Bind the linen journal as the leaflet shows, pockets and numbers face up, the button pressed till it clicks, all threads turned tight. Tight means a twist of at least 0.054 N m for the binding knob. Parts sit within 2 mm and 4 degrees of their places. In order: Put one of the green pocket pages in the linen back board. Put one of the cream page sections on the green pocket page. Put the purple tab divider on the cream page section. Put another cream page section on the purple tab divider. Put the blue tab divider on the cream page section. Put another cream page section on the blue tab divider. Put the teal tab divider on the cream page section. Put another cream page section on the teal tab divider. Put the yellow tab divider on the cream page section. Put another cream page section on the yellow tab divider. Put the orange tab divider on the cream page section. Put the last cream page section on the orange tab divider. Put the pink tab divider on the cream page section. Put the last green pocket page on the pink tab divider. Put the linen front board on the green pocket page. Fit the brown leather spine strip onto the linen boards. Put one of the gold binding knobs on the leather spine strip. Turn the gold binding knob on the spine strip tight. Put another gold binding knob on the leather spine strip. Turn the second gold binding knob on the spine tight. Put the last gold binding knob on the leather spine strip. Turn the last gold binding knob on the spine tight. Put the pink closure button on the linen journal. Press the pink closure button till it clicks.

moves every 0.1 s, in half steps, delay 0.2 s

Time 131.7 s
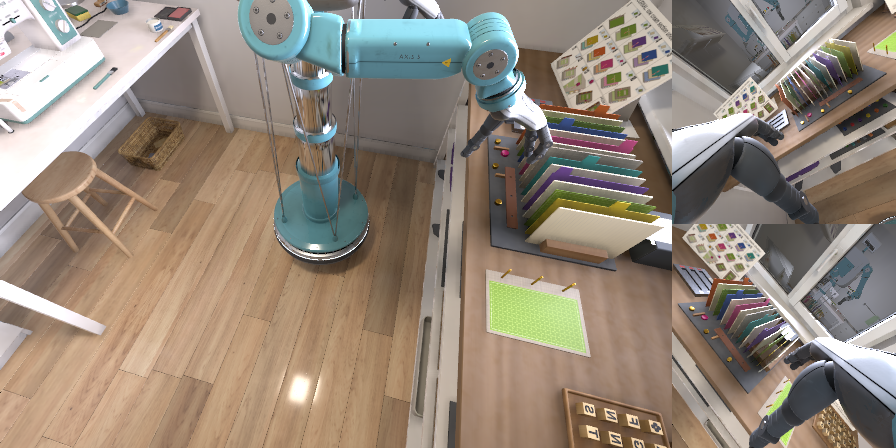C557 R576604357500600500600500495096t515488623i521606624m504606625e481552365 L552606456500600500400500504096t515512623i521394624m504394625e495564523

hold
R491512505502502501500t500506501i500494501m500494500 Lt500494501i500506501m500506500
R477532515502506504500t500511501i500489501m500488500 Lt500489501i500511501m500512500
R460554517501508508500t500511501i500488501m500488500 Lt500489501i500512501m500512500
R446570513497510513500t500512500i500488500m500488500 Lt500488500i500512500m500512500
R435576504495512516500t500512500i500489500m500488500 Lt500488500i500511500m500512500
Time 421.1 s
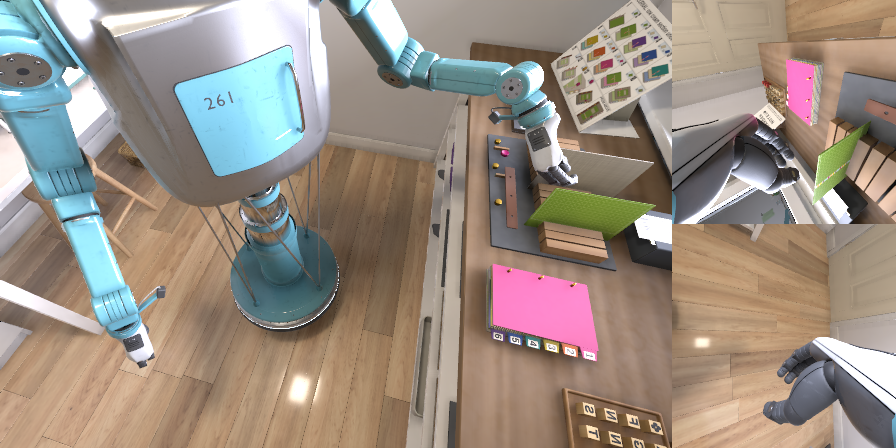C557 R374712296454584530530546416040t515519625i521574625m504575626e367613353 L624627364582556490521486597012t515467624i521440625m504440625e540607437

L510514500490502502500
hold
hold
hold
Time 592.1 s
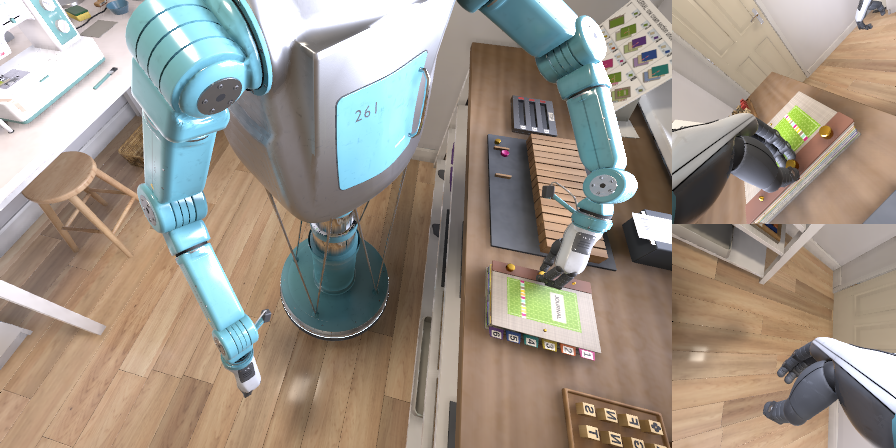C557 R440712279451584524540546421040t515519625i521574625m504575626e426613334 L619664322500600500539500592010t515466624i524441626m506442625e616583406

L498500499500568500500t498488496i499507497m500504498
L498500499500562500500t497487496i498509497m500505498
L498500499500540500500t496485495
Lt496484494i498511496m500505498
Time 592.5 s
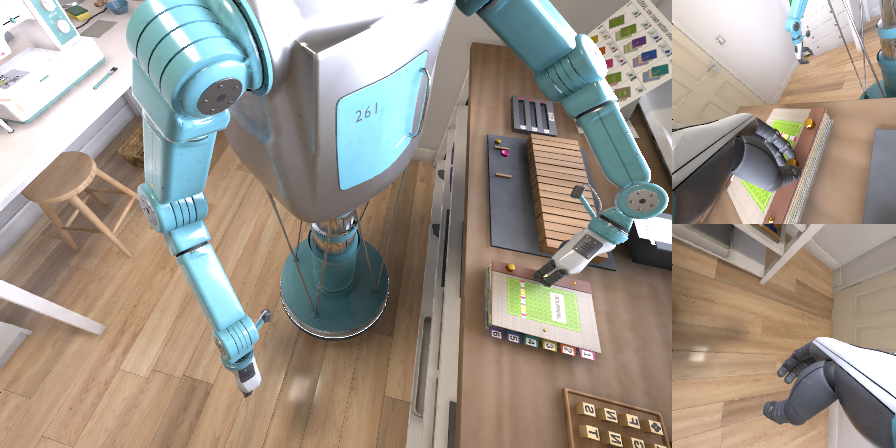C557 R440712279451584524540546421040t515519625i521574625m504575626e426613334 L619664322500600500577500563009t518466624i524440626m506444625e612586394

hold
hold
L499500502501504498500t499492497i499505498m500502499
L499500502501500498500t501500500i500499500m500499500
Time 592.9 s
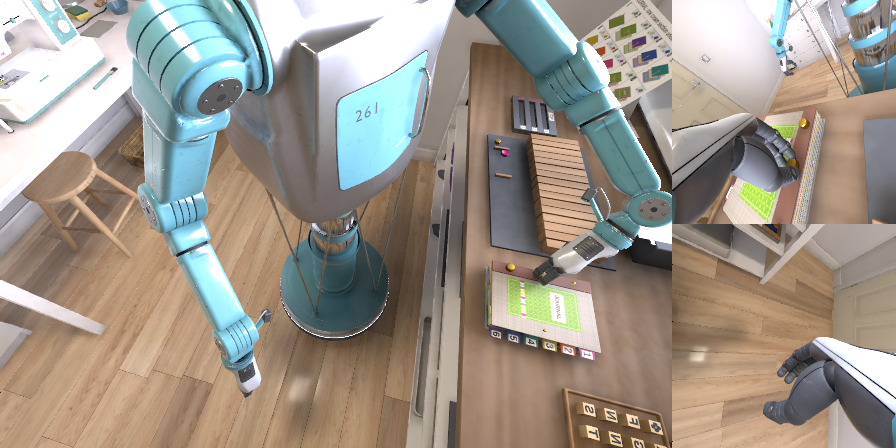C557 R440712279451584524540546421040t515519625i521574625m504575626e426613334 L619664322499600499584501554009t516466624i524440625m506445624e610585387

L499500502501464498500t500501500e520496548
L500500503501426498500t500501500i500498500m500498500
L500500503500414500500t500501500i500498500m500497500
L499500502498420499500t500502500i500497500m500497500
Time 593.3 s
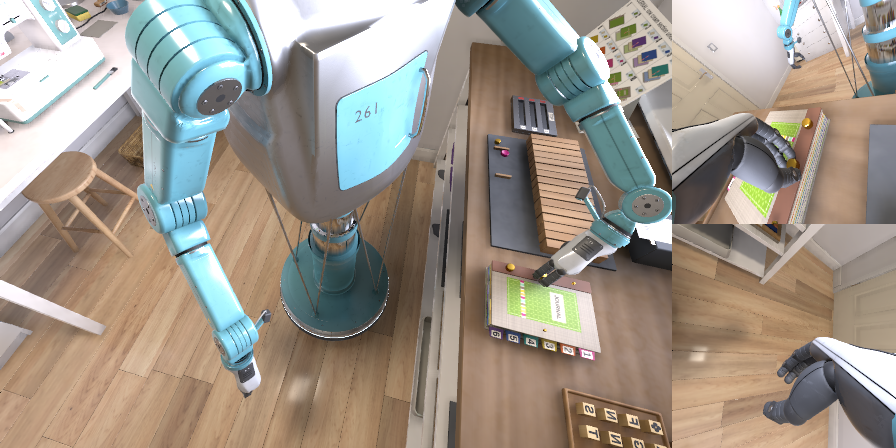C557 R440712279451584524540546421040t515519625i521574625m504575626e426613334 L619664322500600501574499567012t517468625i524439626m506443625e611585390

L498500499497436500500
L498498499497464500500t500501500e511486522
Lm500498500
Lt499500500i500501500m500498500
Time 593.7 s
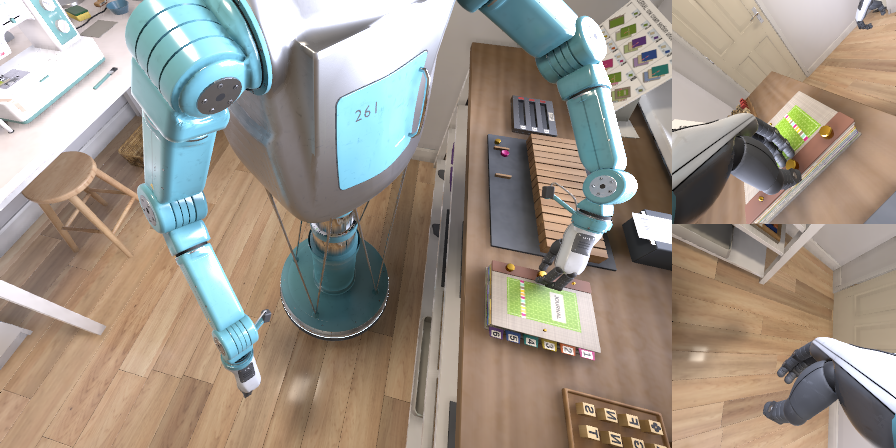C557 R440712279451584524540546421040t515519625i521574625m504575626e426613334 L618664322500600501529499596017t517470624i524436626m506440625e616582406

Lm501498500
L499500502499500502500t499495500i500505500m501504501
L499500502499496502500i500506500m501504501
L500500500500494500500t499494500i500506500m500505500
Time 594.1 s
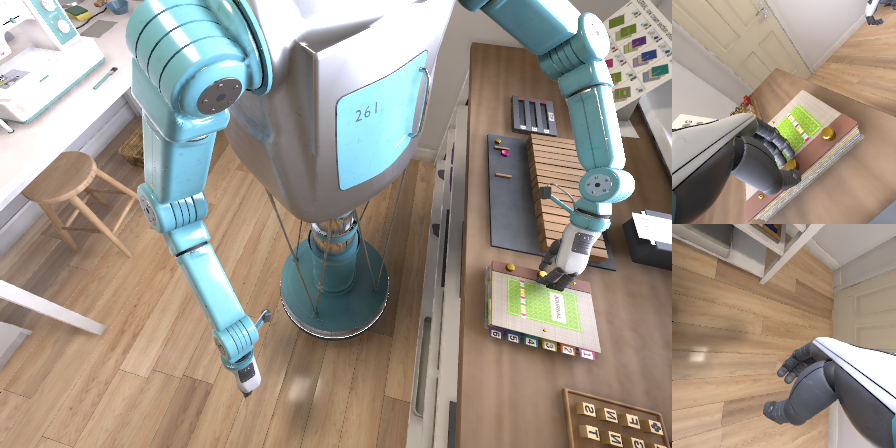C557 R440712279451584524540546421040t515519625i521574625m504575626e426613334 L618664322500600500528500596018t516470625i524437626m506438625e617582406

Lt500500499i500506500m500501500
Lt500495498i499502499m500503498
Lt501488496i498504498m499506497
Lt502482495i498506497m499508497
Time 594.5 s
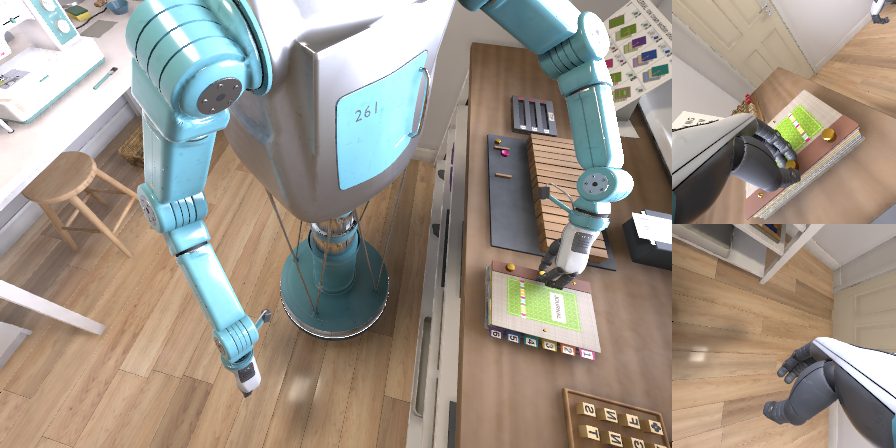C557 R440712279451584524540546421040t515519625i521574625m504575626e426613334 L618664322500600500526500597012t515469625i525442626m507441626e617582407

hold
Li499507497m500507497
Lt501484495
Li498508497
L500500500500512500500t501483494
L500500500501536498500
L501500498500556500500t501482494m500508496
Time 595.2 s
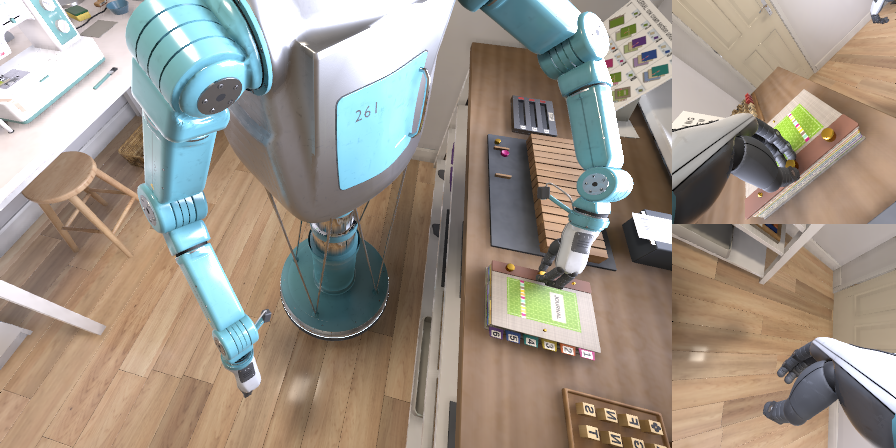C557 R440712279451584524540546421040t515519625i521574625m504575626e426613334 L618664323500600500526500597009t515466624i524442625m506442625e617582407

L501500498500566500500i498509497
L500500500500568500500
L498500499500568500500
L497500500500558500500t497483494i498512496m499505498
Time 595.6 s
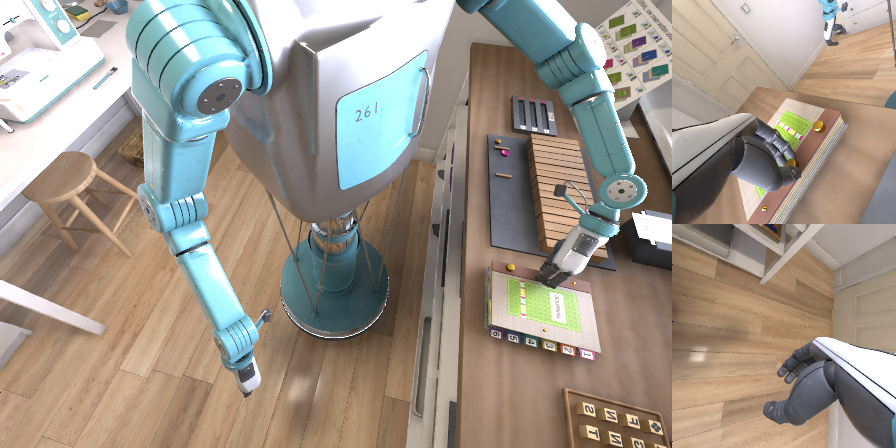C557 R440712279451584524540546421040t515519625i521574625m504575626e426613334 L619664322500600500558500581009t517466624i524440626m507443625e614585400

L497498500500532500500
Lt493483494m500503499
hold
hold
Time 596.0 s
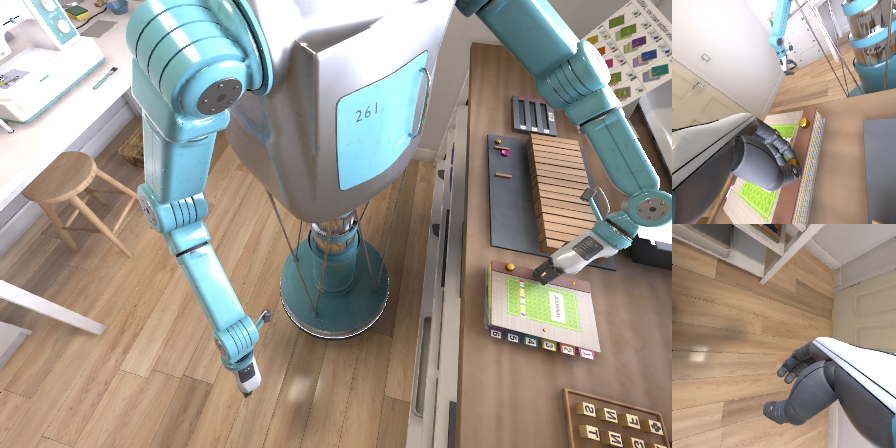C557 R440712279451584524540546421040t515519625i521574625m504575626e426613334 L619664322500600499585501553008t519466624i524440626m506446624e610585387

Lt498490497i499508498m500502499
Lt504499500i500501500m499500500
Lt505502500i500499500m500499500
Lt504502500i499498500m500498500
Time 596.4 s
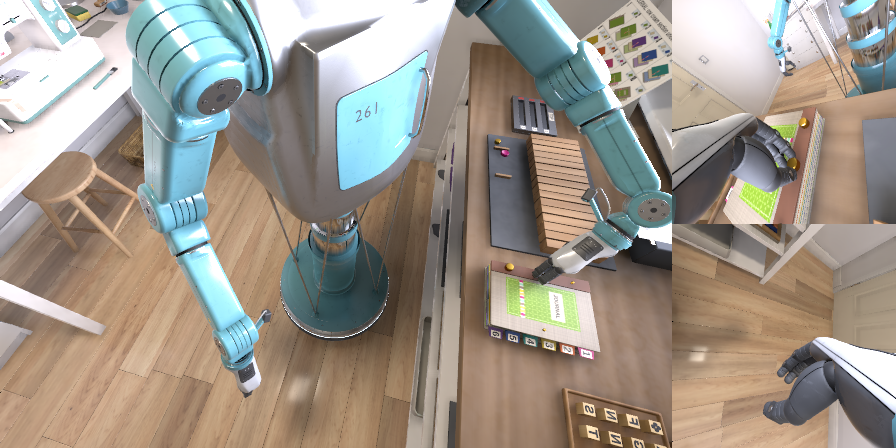C557 R440712279451584524540546421040t515519625i521574625m504575626e426613334 L618664322500600499585501553007t512465624i524440626m506446624e610585387

Lt503502500i499498500m500497500
Lt502502500i500497500m500496500
Lt501507500i500494499m500489500
Lt499507500m500488501
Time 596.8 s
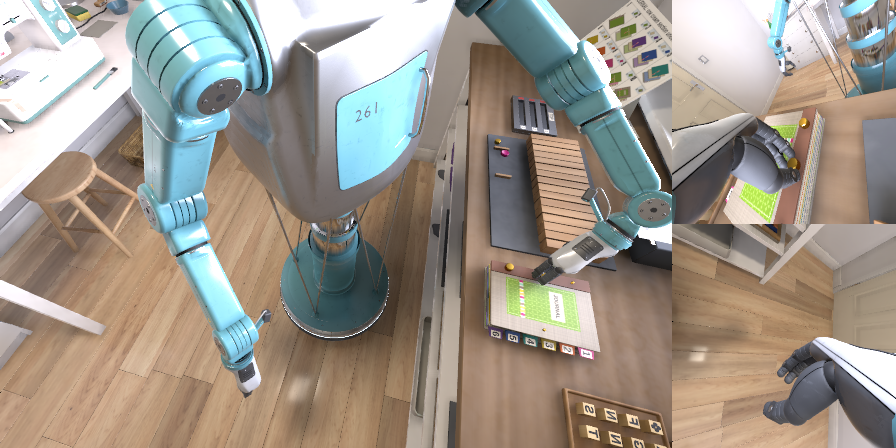C557 R440712279451584524540546421040t515519625i521574625m504575626e426613334 L618664322500600500585500553013t516468624i523437626m506444624e610585387

Lt499505500m500492501
Lt499501500
L500496500t499500500m501499500
L500486500
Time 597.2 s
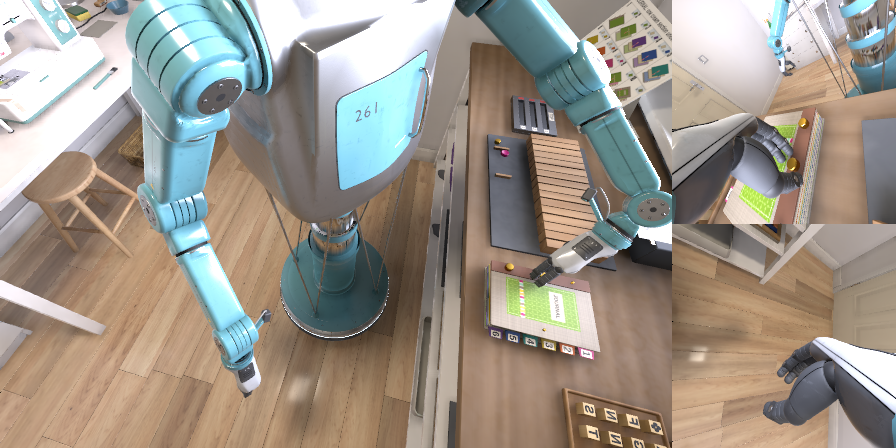C557 R440712279451584524540546421040t515519625i521574625m504575626e426613334 L618664322500600500585500553028t516475624i523432625m506432625e610585387

L500476500
L500474500
L502480501500484500500e520486526
L501490498500446500500e526488563
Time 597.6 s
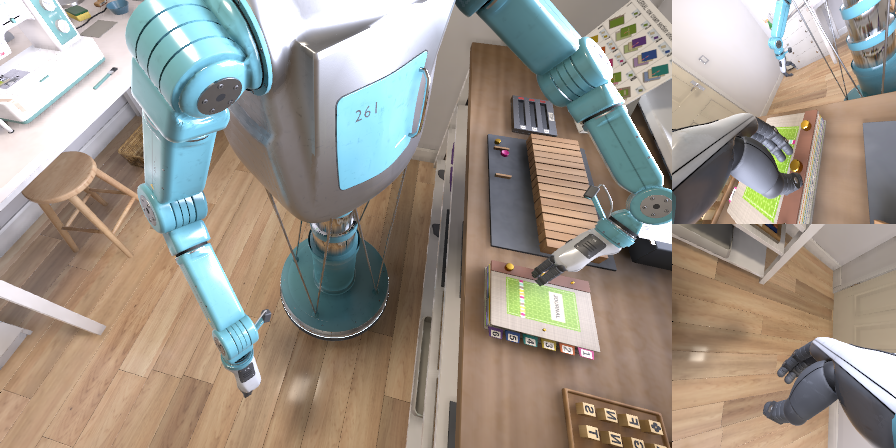C557 R440712279451584524540546421040t515519625i521574625m504575626e426613334 L618661322500600500585500553029t515475624i523431625m507431625e612583390

L502498501500418500500
L500500503500418500500
L499500502499426502500
L498500499499432502500
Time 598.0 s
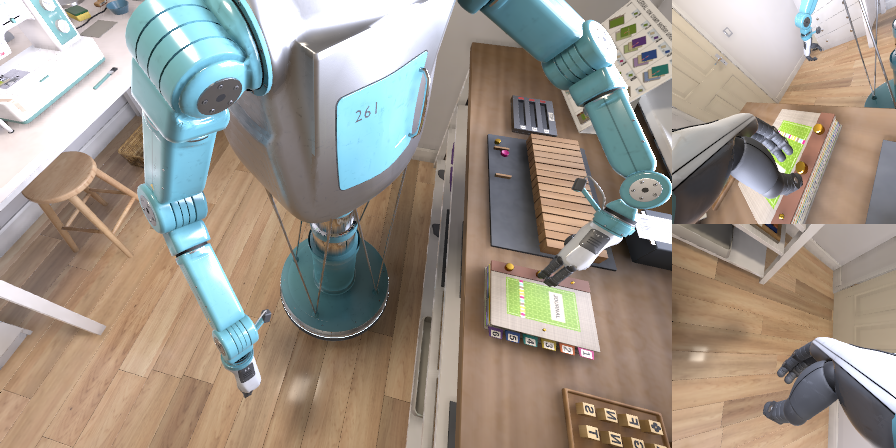C557 R440712279451584524540546421040t515519625i521574625m504575626e426613334 L619659322501600501562499578029t515475624i523431625m507431625e616581400

L497500500499438502500e507492529
L496500499499440502500e493518531
L496500499499440502500e476546532
L500500497500428500500e456572531
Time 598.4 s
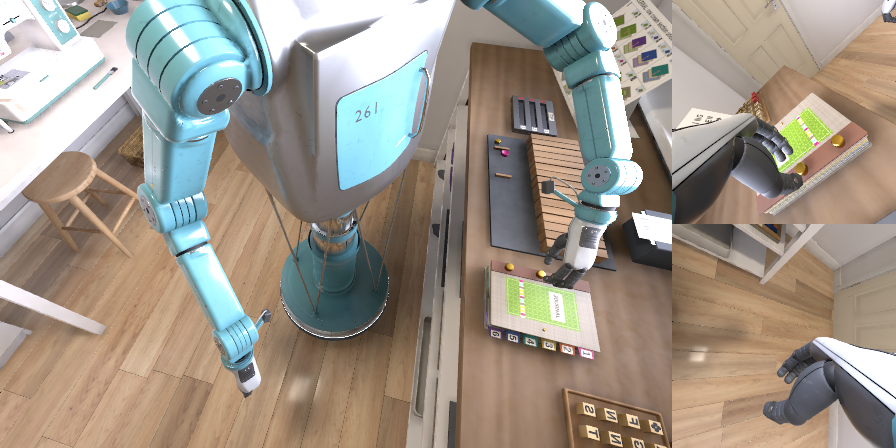C557 R440712279451584524540546421040t515519625i521574625m504575626e426613335 L618659322500600501510499599029t515475624i523431625m507431625e618580411

L503500500501414498500
L506500502500404497500e444572499
L506498499500402497500
L503500500500428497500
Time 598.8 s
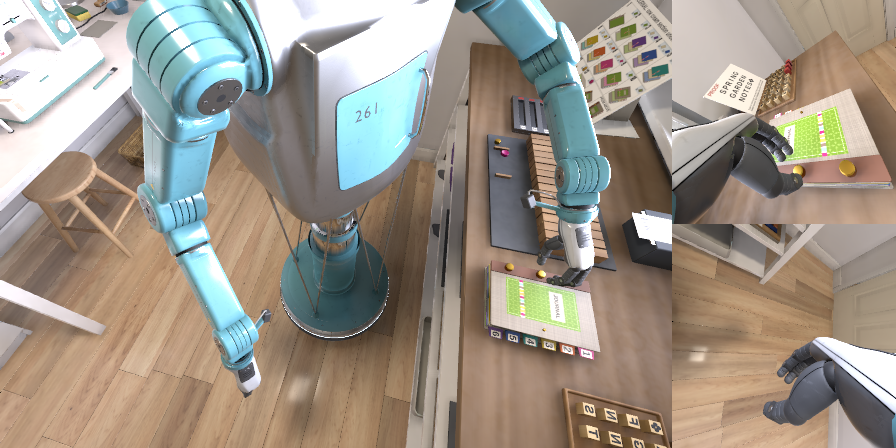C557 R440712279451584524540546421040t515519625i521574625m504575626e426613335 L618659322499600501463499593029t515475624i523431625m507431625e611591415

L498500499500468497500
hold
hold
L500502500
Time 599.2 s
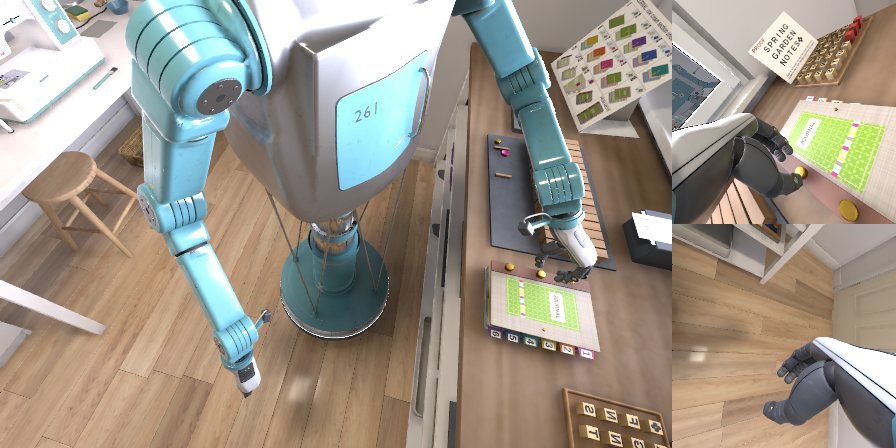C557 R439712279451584524540546421040t515519625i521574625m504575626e426613334 L619658322500600500423500564029t515475624i523431625m507431625e603601411

hold
Le487512500
Le467530502
L498500499e450542501
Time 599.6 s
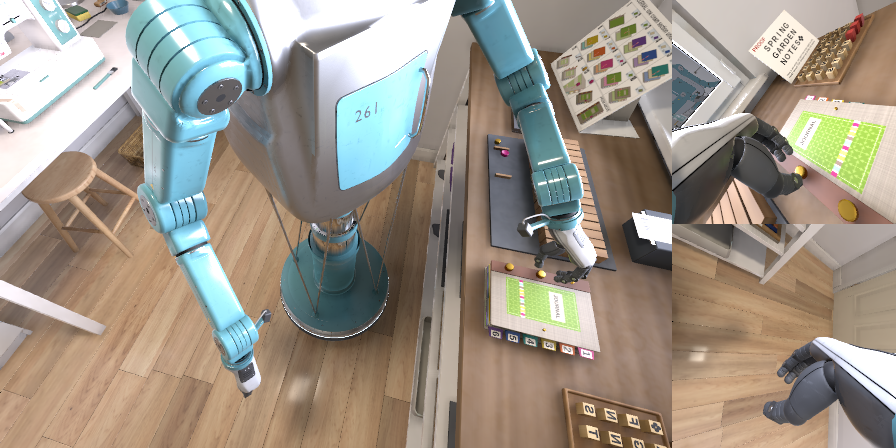C557 R440712279451584524540546421040t515519625i521574625m504575626e426613334 L619659322500600500423500564029t515475624i523431625m507431625e602602411

Le443544497
Le438540493
Le436538489
Le435534485
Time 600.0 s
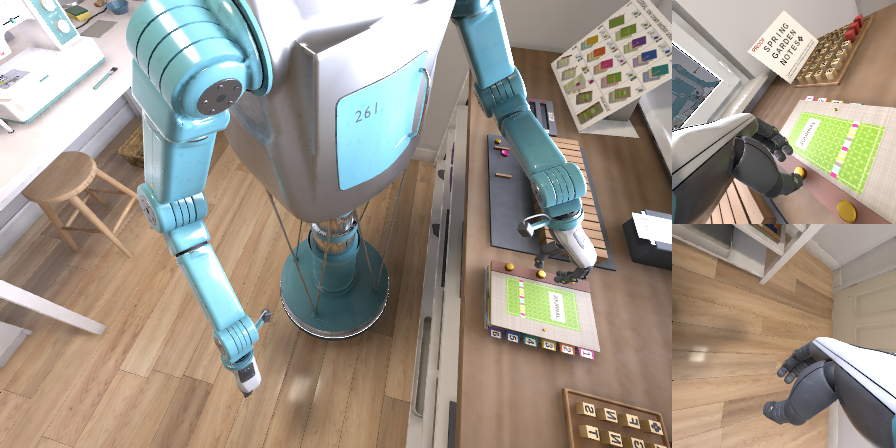C557 R440712279451584524540546421040t515519625i521574625m504575626e426613335 L618659322500600500423500564029t515475624i523431625m507431625e593609411

L500500500e431532480
Le429526473
Le435520472
hold
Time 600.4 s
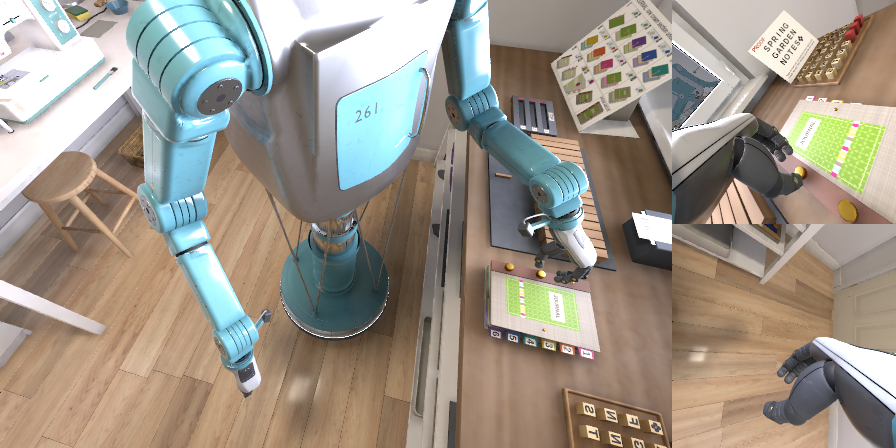C557 R440712279451584524540546421040t515519625i521574625m504575626e426613335 L619659322500600500423500564029t515475624i523431625m507431625e575617406

hold
L502500501
hold
hold
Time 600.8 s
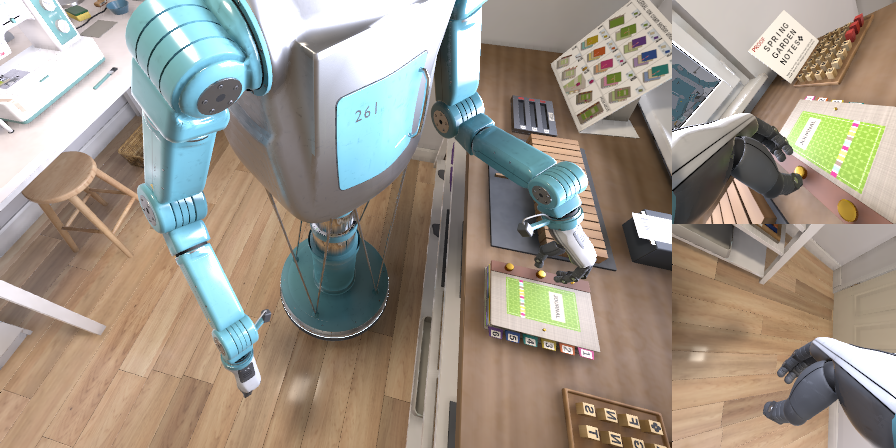C557 R440712279451584524540546421040t515519625i521574625m504575626e426613334 L619659322500600500423500564029t515475624i523431625m507431625e571619405

L503492528500492500500e507500526
L506486559500486500500e507502552
L507488586500482500500e485506563
L509494603500478500500e469506570
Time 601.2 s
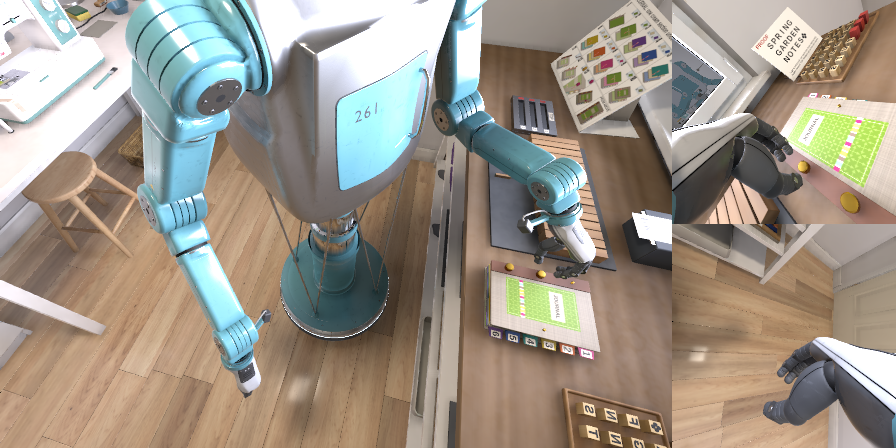C557 R440712279451584524540546421040t515519625i521574625m504575626e426613334 L619657328500600500420500559029t515475624i523431625m507431625e572619410

L511498610502476501500e466502576
L511498613502476501500
L511500613500476500500
L510502611500476500500
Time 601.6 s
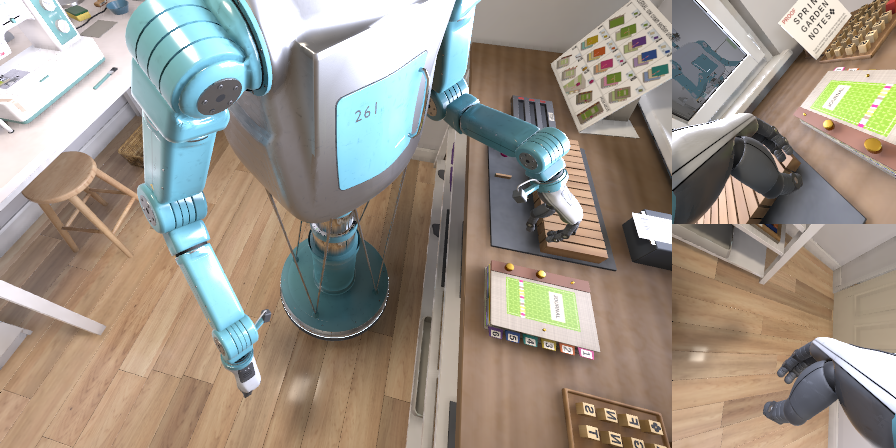C557 R440712279451584524540546421040t515519625i521574625m504575626e426613334 L621656349500600500412500547029t515475624i523431625m507431625e567620422

L510504611500476500500
L511504610502476501500
L511506610503476500500
L511506613501476498500
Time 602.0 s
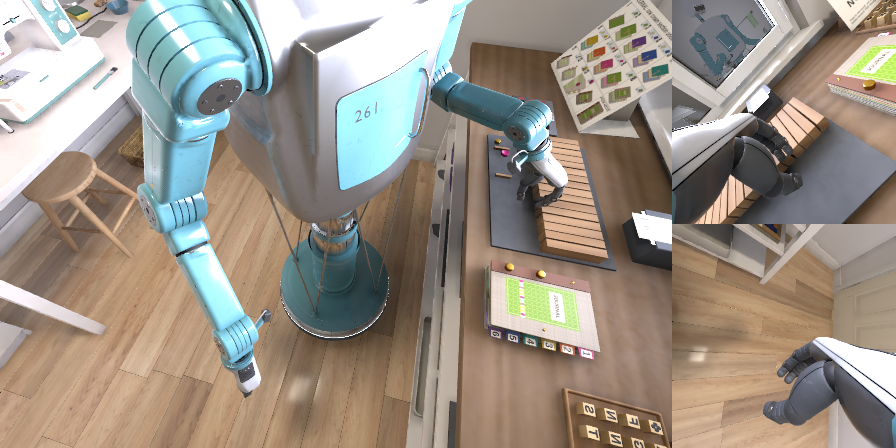C557 R440712279451584524540546421040t515519625i521574625m504575626e426613334 L623657373500600499405500530029t515475624i523431625m507431625e559617439

L510506611500476500500
L510508611502474501500
L511508610503474500500e469470544
L511508610501476498500
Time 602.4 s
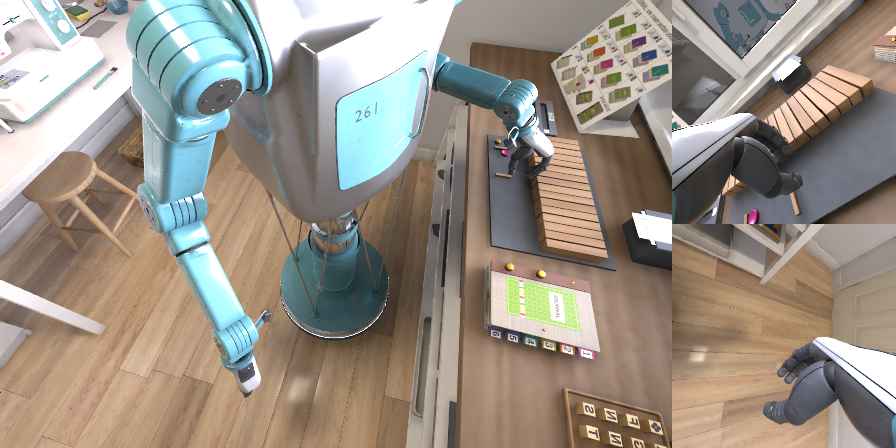C557 R440712279451584524540546421040t515519625i521574625m504575626e426613334 L625658397500600499401500512029t515475624i523431625m507431625e550611452

L510510611500476500500
L510514611500476500500
L511514610500476500500
L511516607502476501500
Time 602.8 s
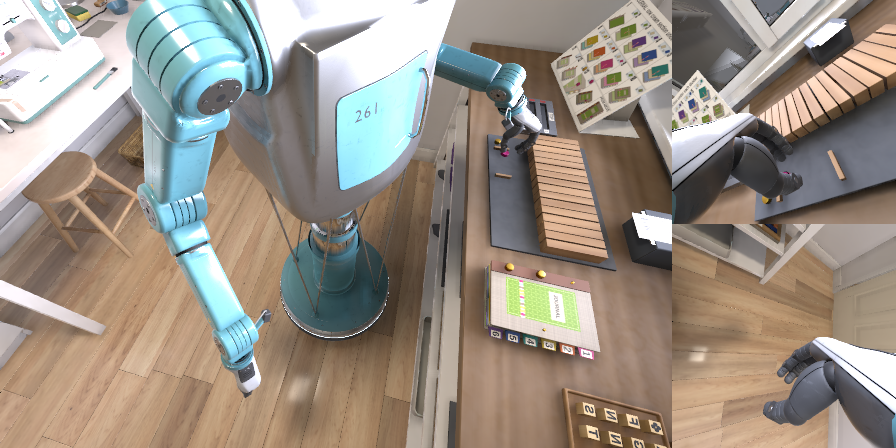C557 R440712279451584524540546421040t515519625i521574625m504575626e426613334 L628660425500600499400500492029t515475624i523431625m507431625e542603462

L509520587503480500500
L506520562501486498500
L502512533
hold
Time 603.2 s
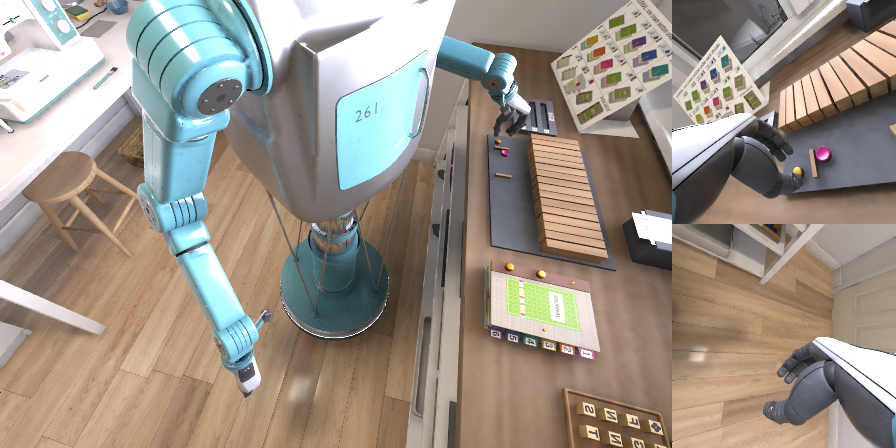C557 R440712280451584524540546421040t515519625i521574625m504575626e426613334 L630664442500600500402500478029t515475624i523431625m507431625e540600464

hold
hold
L502514494
L504528493
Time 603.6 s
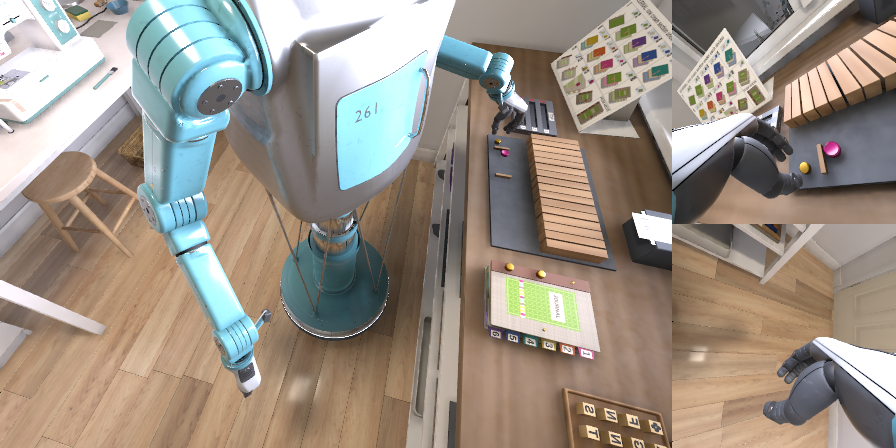C557 R440712279451584524540546421040t515519625i521574625m504575626e426613334 L630664445500600500403500477029t515475624i523431625m507431625e539600465

L504530493
L502528494
L500524497
L501518498
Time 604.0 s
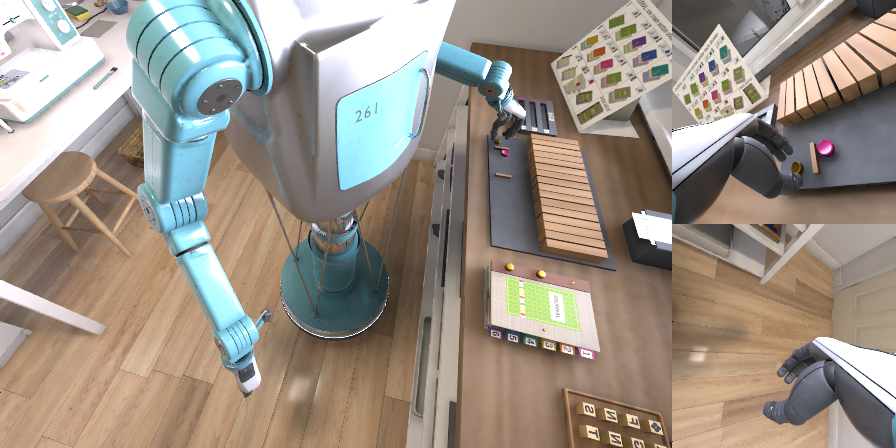C557 R440712279451584524540546421040t515519625i521574625m504575626e426613335 L630671444500600500403500477029t515475624i523431625m507431625e540603462

L502510501500498500500
hold
hold
Lt500497500i500503500m500503500
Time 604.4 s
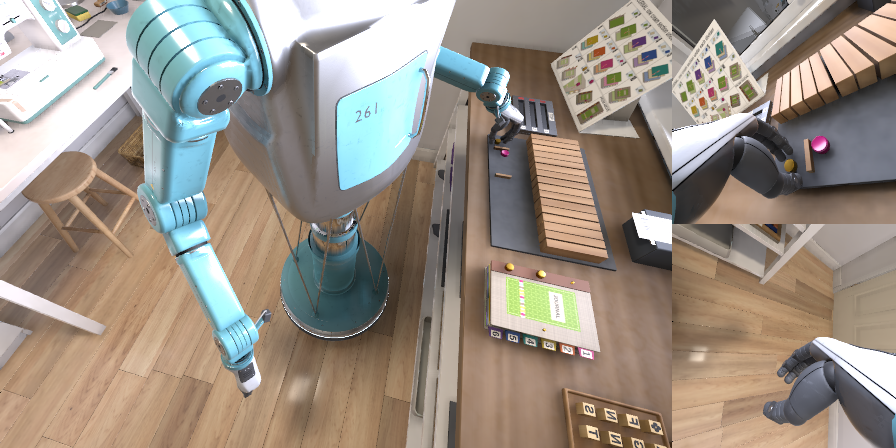C557 R440712279451584524540546421040t515519625i521574625m504575626e426613335 L631673443500600500403500476029t515475624i523431625m507431625e541604461

Lt500495500i500505500m500505500
Lt500495500i500505500
Lt500495500i500506500m500505500
Lt500496500i500505500m500505500
Lt500496500i500506500m500505500
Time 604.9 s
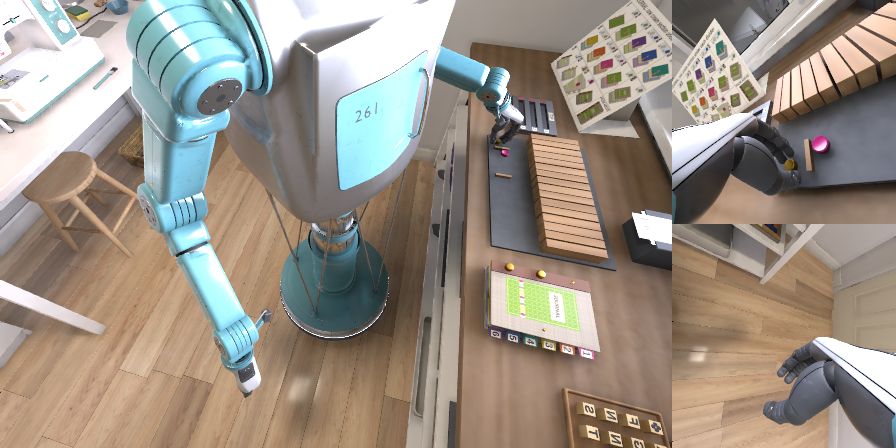C557 R440712279451584524540546421040t515519625i521574625m504575626e426613335 L631673443500600500403500476019t515470624i523436626m507436625e540604460

Lt500496500i500506500m500505500
Lt499500500i500504500m499500500
Lt500495499i500502499m499502499
Lt501491497i499503498m500503498
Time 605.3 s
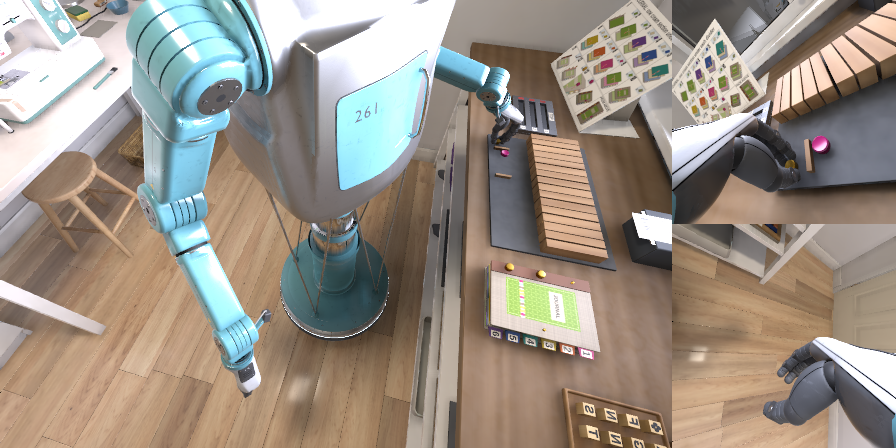C557 R440712279451584524540546421040t515519625i521574625m504575626e426613335 L631673443500600500403500476012t515468625i524442626m507440626e540604460

Li499502498
Lt501491498i499504499m500505499
Lm500505498
hold
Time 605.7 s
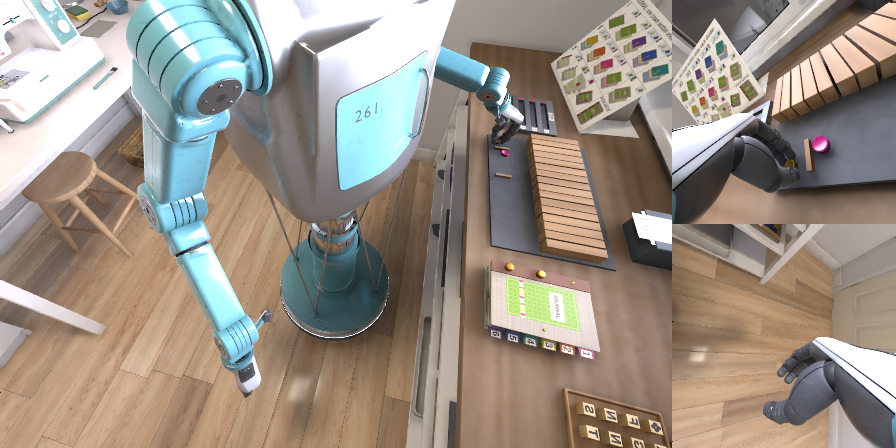C557 R440712279451584524540546421040t515519625i521574625m504575626e426613335 L631673444500600500403500476011t515466624i524441625m507440626e540604460

hold
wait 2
L498482499t501490497i499505498
L499464492m499505498e500486516
L500458462e506498502
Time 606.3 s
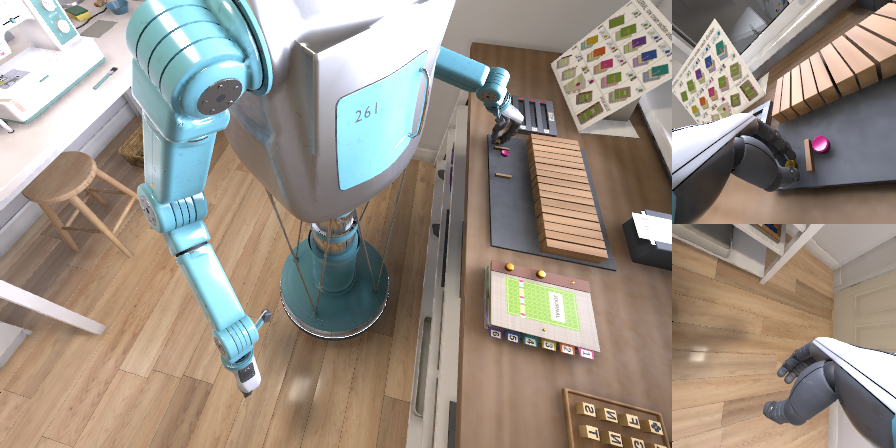C557 R440712279451584524540546421040t515519625i521574625m504575626e426613335 L631673443500600500403500476011t515467625i524442626m507441625e540604460

L503464427500502500500
L504474403
L504482394
L503488392
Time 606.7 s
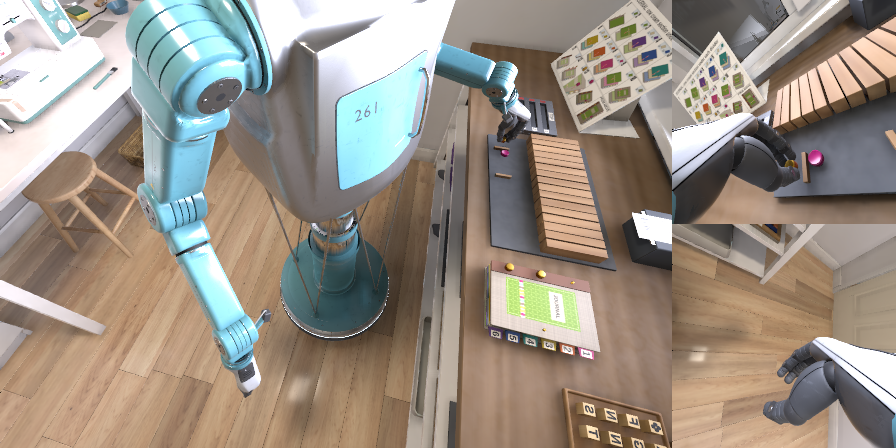C557 R440712279451584524540546421040t515519625i521574625m504575626e426613334 L631664433500600500403500477010t516466625i524442625m506441625e542606457

L503490392t501489496m500506498
L503492392i499506498
L505492390500502500500e536530437
L503494389e552520449
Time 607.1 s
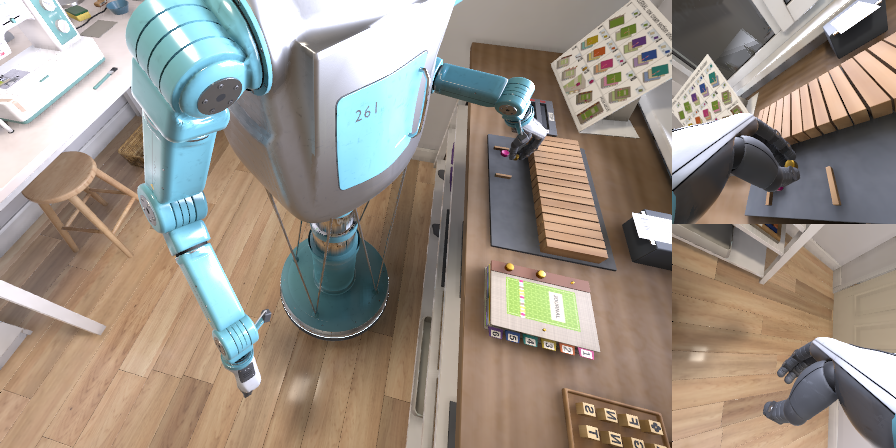C557 R440712279451584524540546421040t515519625i521574625m504575626e426613334 L632662409500600500403500477010t516466624i524442625m506441626e548615443

L503494392e550516445
L502496393e541516430
L502496390499502502500e549510434
L503496389e552506434
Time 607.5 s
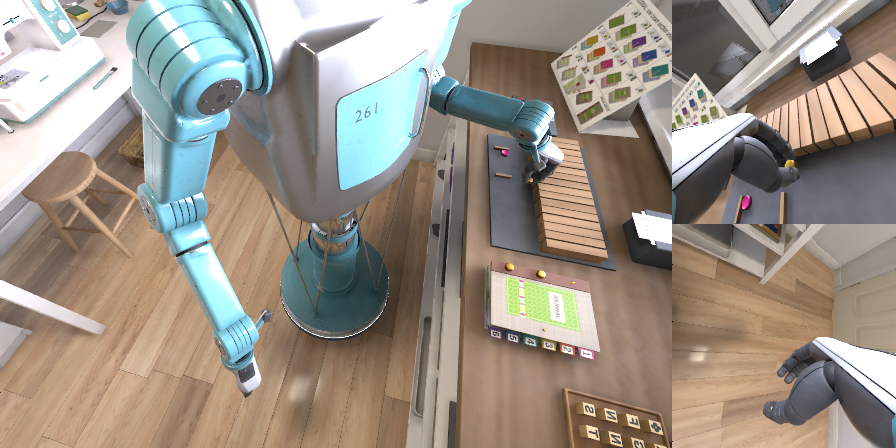C557 R440712280451584524540546421040t515519625i521574625m504575626e426613335 L632661388500600500403500477010t516466624i524442625m506441626e556619434

L505494393e556500432
L503496392e548494426
L503496392e549488424
L500498389e552482424
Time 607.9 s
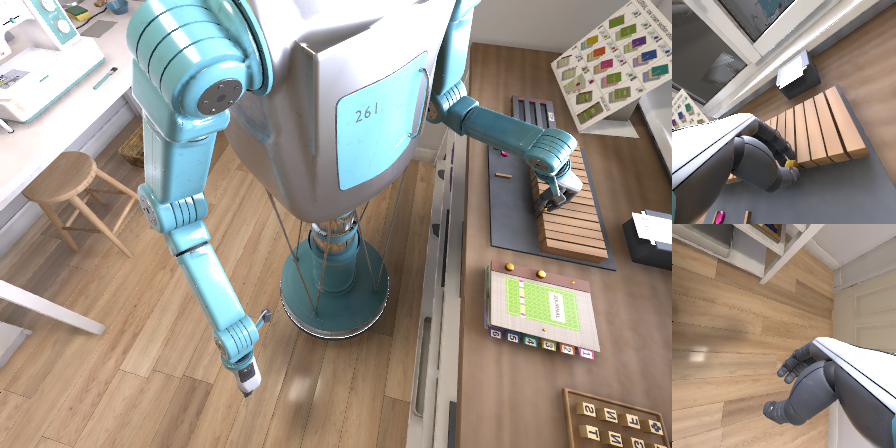C557 R440712279451584524540546421040t515519625i521574625m504575626e426613335 L633660362500600500402500478010t516466624i524442625m506441626e569620414

L502498390498502499500e556474425
L503498392e556464422
L504498397499502502500e544460417
L504500416499502502500e521468424
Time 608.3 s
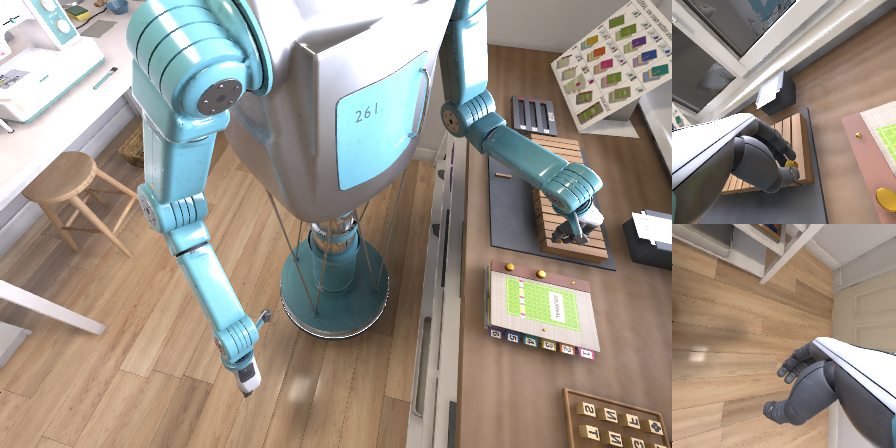C557 R440712279451584524540546421040t515519625i521574625m504575626e426613335 L634659337500600500402500478010t516466624i524442625m506441626e581614397

L502502437e504476441
L499500466
hold
hold
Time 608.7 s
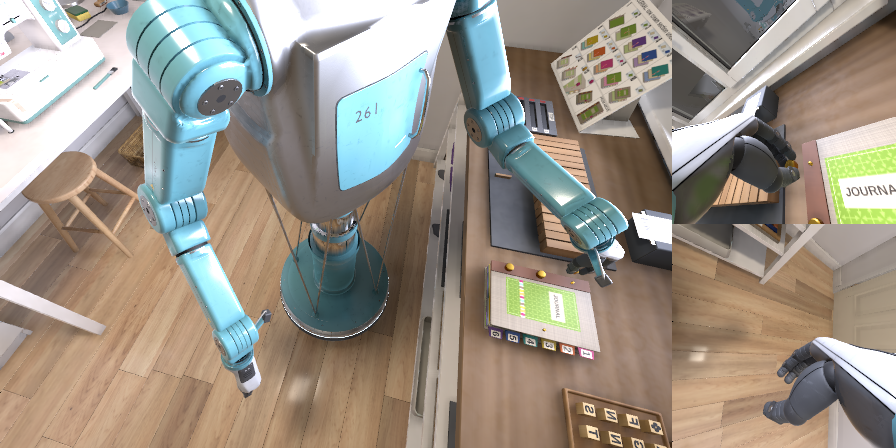C557 R440712279451584524540546421040t515519625i521574625m504575626e426613334 L634660322500600500402500479010t516466624i524442625m506441626e584609385

hold
hold
hold
L502502501
